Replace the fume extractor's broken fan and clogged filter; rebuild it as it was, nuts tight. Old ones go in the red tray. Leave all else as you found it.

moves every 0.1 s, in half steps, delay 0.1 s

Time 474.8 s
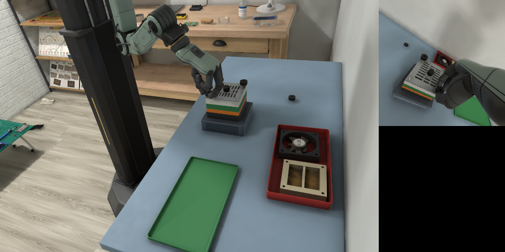C536 R502616454500600501582501443015t519539648i531574649m508573649r487549574e431593531

R503498501498564501500t504522492r500501497
R502500499498564501500t504521493i498490497r500501497
R502500499498564501500t503519494i498491497m500492497r500501497
R502500499500564500500t503518494i498492497m501493497
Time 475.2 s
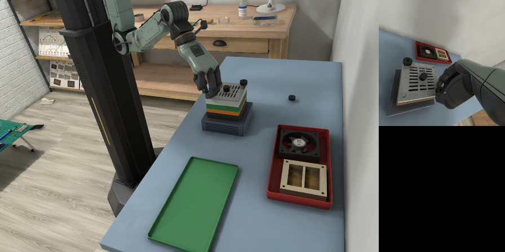C536 R502616455500600501546501411014t519539648i531574649m507572649r487550570e428593534

R502500499500566500500t503517494i498493497m501494497r500501498
R502500499498568501500t503514496i499494498m500495498r500501499
R502500499499562503500t501506498i500497499m499498499
R502498499501550502500t499500500i500500501m499500500r500499501
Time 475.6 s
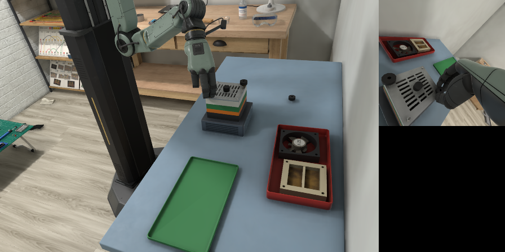C536 R503616455501600500498500400015t519539648i531574649m508572649r487551567e431593529

R502500499501516502500
R502500499501476502500t501500500i500501500m500501500
R498500501500448500500t501500500
R497500499500434500500t501498500i500503500m500503500
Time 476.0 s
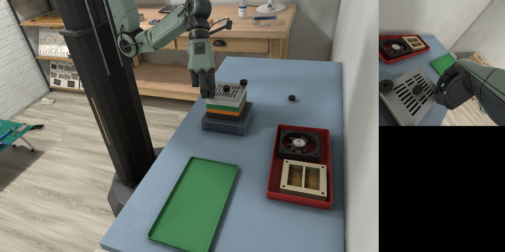C536 R503616455500600501497501400018t519537648i531575650m507573649r487550568e434593527

R499500498500432500500t500497500i500504500m500505500
R500500500499434498500t500497500
R500500500499436498500i500501500r500500502
R498500501502438499500i500501500m501502500r500499506
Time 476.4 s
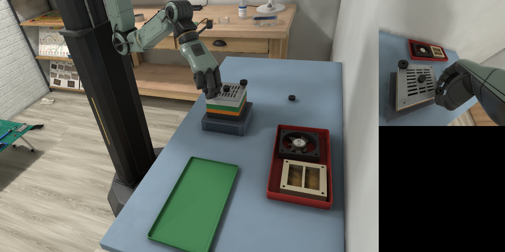C536 R503616455499600500546501411026t519534648i531579650m507578649r487550568e428593533

R499500498502438499500t500499500r500499507
R499500498499436498500r500499507
R500500500500436500500r500499505
R500500500500434500500t501502500i500497500m500498500r500500504
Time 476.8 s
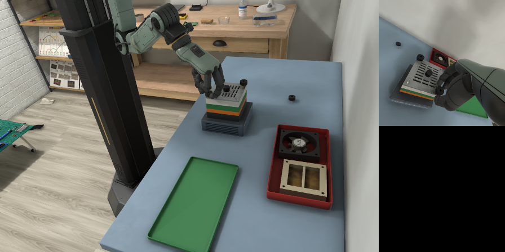C536 R502616455500600500582500443028t519533648i531580650m508580649r487549577e430593533

R499500498502428499500t501504500i500496500m500496500r500500502
R499500498503426501500i500496500
R499500498501432502500t500503500i500496500m500496500
R499500498501448502500t500502500m500497500
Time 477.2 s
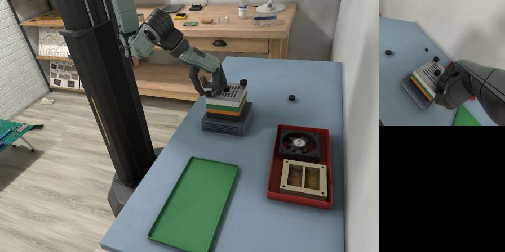C536 R502616454500600499600500494020t520536648i531576650m508576649r487548580e435593523

R500500500503492501500t500503501i499500500m500501501
R500500500503536501500t501513497i499493498m500495498r500500499
R499500503500562500500t502527490i498486495m499488495r500500496
R499502503500572500500t502522492i498487496m500490496
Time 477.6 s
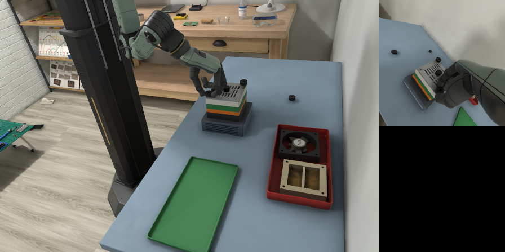C536 R502616454499600501599501490016t519539649i531574650m508574649r487548579e437593520

R501500502500574500500t503522492i498487496m500490496r500500496
R503500501498570501500t504521493r500500497
R501500502498566501500t504519494i498488497m499491497r500500497
R500500500497564499500t504517495i498491498m499493498r500501497
